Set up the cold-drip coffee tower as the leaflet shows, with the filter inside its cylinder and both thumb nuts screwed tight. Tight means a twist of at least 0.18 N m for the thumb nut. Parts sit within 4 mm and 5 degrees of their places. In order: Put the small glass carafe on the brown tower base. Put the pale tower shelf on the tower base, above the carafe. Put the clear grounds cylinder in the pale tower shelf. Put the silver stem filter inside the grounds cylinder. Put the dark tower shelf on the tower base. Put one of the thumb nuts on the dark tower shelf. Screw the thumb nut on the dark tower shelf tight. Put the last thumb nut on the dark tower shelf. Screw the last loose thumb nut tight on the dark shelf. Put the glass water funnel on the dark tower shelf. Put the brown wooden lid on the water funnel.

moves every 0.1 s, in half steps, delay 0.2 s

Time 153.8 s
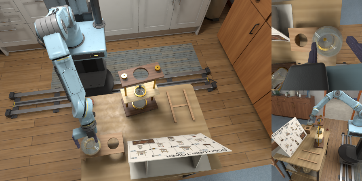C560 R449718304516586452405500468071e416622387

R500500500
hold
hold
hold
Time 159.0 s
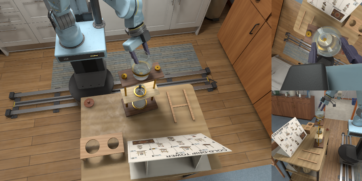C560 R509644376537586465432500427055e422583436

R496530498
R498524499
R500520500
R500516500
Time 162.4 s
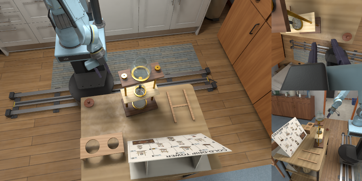C560 R459690379533587463409519464036e411580435

R445588498502522505500
R444588501501522507500
R441588502500522509500
R442586501498522513500
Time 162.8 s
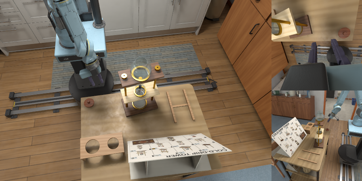C560 R447710379525588460404518479036e420588424

R442588501497522514500
R447586499495520515500
R453578495495518515500e573578460
R470558492496514513500e561562476
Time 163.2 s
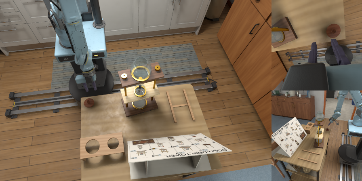C560 R434729378509589455400508495036e434603412

R485538490497510510500
R494520495
hold
R502500501499500502500
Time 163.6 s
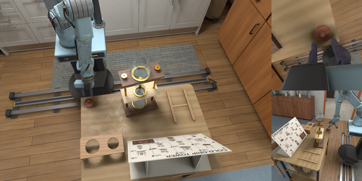C560 R430738377500588453400501502036e443613408

hold
hold
hold
R495518491
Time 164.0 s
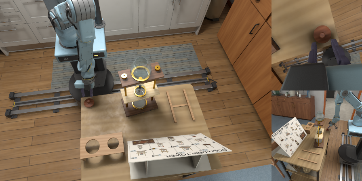C560 R430738377499588453400500502036e444613408

R492536480501500498500
R490544475
R491540478
R495528487
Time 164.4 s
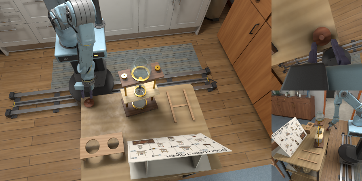C560 R428745373500588453400501502036e443619402

R497518492
hold
hold
R500500500500500500473
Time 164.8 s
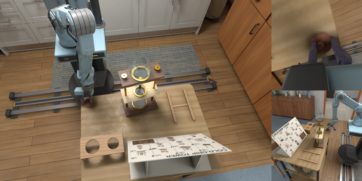C560 R428749371500588453400501502036e443624399

hold
hold
hold
hold
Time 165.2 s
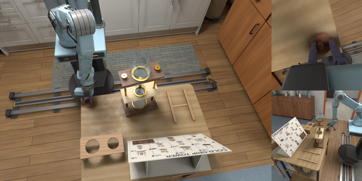C560 R428749371500588453400501502018e442624399

hold
hold
hold
R500486500
R500474500
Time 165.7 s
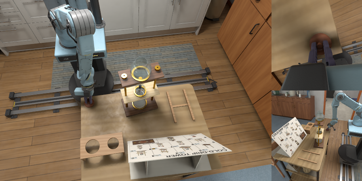C560 R428749371500588453400501502016e443624399

R500472500
R500476500
R498486499
R498494499
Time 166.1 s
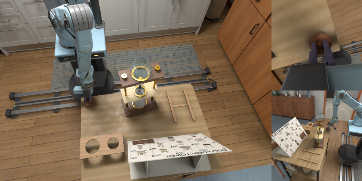C560 R428743371500588453400501502016e441618402

hold
R500500500
hold
hold
R505480498500498500500
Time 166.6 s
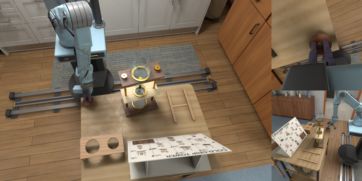C560 R428743371500588453400501502016e441617402

R512456497500494500500
R527432495500490500500
R542416492500486500500
R552406490500482500500
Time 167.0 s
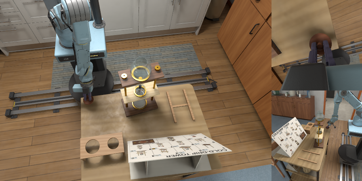C560 R431734371502588453400501498016e439609408

R554404491502480501500
R556404490502480501500
R559402493500482500500
R556406494500484500500
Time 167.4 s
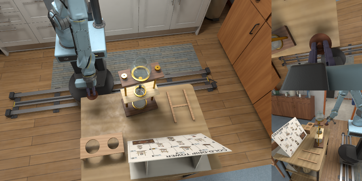C560 R444711368509589455402500482016e433593425

R554404493500484500500
R551402496500484500500
R550402498500486500500
R550402498498488499500
